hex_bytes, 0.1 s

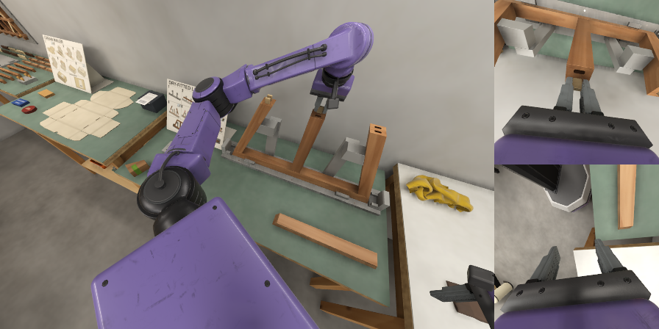R 418 462 -57, -23 97 -12, 38 20 90, 68. L 248 332 478, 15 94 31, -91 1 42, 18. Base. Head 52 54. Camera 744, 0 81 59, 100 0 0

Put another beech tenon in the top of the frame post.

80080080080080080048180580080F800800800FFF800800800800800
